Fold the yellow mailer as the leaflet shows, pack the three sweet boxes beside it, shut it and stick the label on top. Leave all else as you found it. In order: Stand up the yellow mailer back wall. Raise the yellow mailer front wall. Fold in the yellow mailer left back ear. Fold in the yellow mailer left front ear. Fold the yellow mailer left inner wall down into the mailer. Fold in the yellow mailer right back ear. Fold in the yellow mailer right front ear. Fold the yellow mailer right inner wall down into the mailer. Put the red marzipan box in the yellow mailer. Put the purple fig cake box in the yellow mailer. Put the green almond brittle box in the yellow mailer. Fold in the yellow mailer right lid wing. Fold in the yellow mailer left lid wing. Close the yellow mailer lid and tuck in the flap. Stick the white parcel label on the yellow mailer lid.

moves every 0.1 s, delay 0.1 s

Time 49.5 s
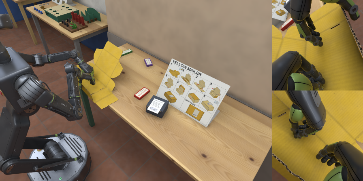C544 R402742516493599492567510573082t515496623i521593626m504593625r487593622l472594608e400731436 L399752546501600500413501550000t513455624i521449626m504448624r488449622l473447610e306711552

R497512496t501495500i500504500m500504500e506500493
R497513496t501495500i500505500m500505500r500505500l499506497e505501491
R497513496e504500491
R498513497t500501501l500502499e505500492
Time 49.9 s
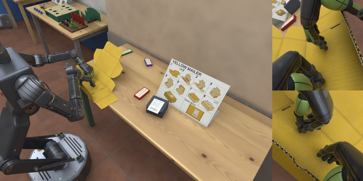C544 R401747515491599490567513573096t515488623i521599626m504599625r487599622l472599605e403730435 L399752545501600500413501550000t513455624i521449626m504448624r488449622l473447610e306712552

R499511499t500503501e506498495
R500511499499500501500i500499500m501499501r500494500l500498501
Rt500507502i500497501m501498501l500495503
hold
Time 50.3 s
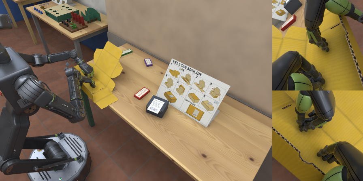C544 R400748515492599492567511573094t515490624i521600626m503598624r487597622l472599605e405730432 L399752545502600500413501550000t513455624i521449626m504448624r488449622l473447610e306711552

R499510498t500505501
Ri500498500
hold
Rt499501501i500496500m501497501r500496500l500499500 L497508499
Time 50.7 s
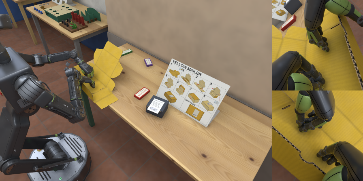C544 R401748515493599493567510573088t516495625i521599626m503597624r487595622l472594608e405730432 L399752545502600500413501550000t513455624i521449626m504448624r488449622l473447610e306712552

Rt499500500i500497500 L497499499
R499511497t499499500e505498499 L496487499i499508497
R498511496497499501500t500498500i500498500e505498497 L492475502t503494497i500503498m500498500r499495500l499496500
R497512496498499500500m501499501e500500495 L486469506t502512501i500488501m500491501r499485501l496485501
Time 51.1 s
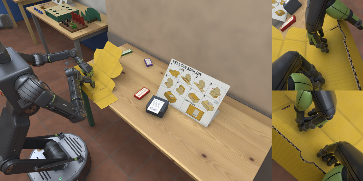C544 R401749515493600494567509573088t515494625i521598625m503596624r487591622l473589609e406730432 L397749545500600500414500550000t513455624i521448626m504448625r488449622l473447610e306711553

R497512496499500499500t500499500 L481468508499499500500t502524501i501480500m500479501r500474501l499478500
R497512496499500499500i500499500 L480469507498498500500t501527501i501477500m500482500r501480500l501478499
Rt500499500 L480470507495493500500t500520500i500483499m500485500l503489499
L480471508491488500500m500492500r500495499l501494499
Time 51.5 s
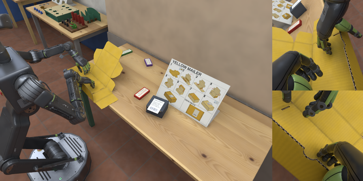C544 R401749515498600497568503574089t515493624i521598625m503596624r487591622l473589609e406730430 L390735548501600498412502548034t515478625i522428626m504429625r488425623l472423610e300706557

L480477513489486500500
L481482520489486500500l500498500
L485490526489485500500
L489498530489485499500
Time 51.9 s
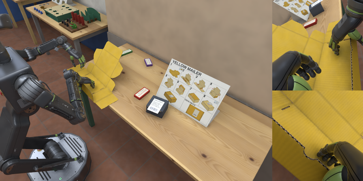C544 R401749515498600497568503574090t515492624i521598625m503596624r487591622l473589609e406730430 L380725557504598481403509524046t515484624i521422625m504422625r487422622l472420609e288703559

L491503533489485499500
L493505533489486499500
L494506533489486499500
L493506532490485500500
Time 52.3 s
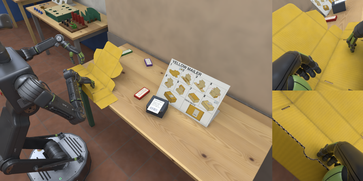C544 R401749515498600497568503574090t515492624i521598625m503596624r487591622l473589609e406730430 L377727569511594468401513503046t515484624i521422625m504422625r487422622l473420609e284703559

L493506532490485500500
L494505532490485499500
L495505532490486499500
L496506531489486499500
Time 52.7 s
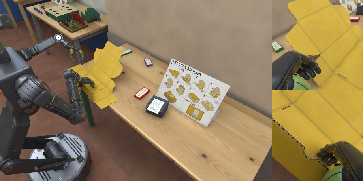C544 R401749515498600497568503573090t515492624i521598625m503596624r487591622l473589609e406730430 L374729585522587456404512476046t515484624i521422625m504422625r487422622l473420609e282703558

L501509529489485499500
L508514526490485500500
L517519516490485500500
L524523506490485499500
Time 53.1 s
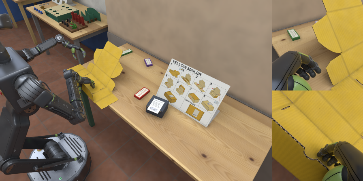C544 R401749515499600497568503573090t515492624i521598625m503596624r487591622l473590609e406730430 L376734596532580449411508455046t515484624i521422625m504422625r487422622l473420609e285704558

L527524500490485499500
L528523497490486499500
L519515497494490500500
L507505498498496500500
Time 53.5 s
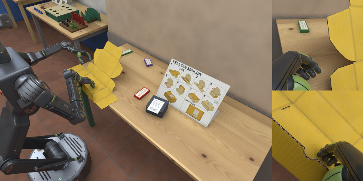C544 R401749515498600497568503574090t515492624i521598625m503596624r487591622l473590609e406730430 L387744595545571445422500437046t515484624i521422625m504422625r487422622l473420609e293709555

hold
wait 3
L501499500
hold
hold
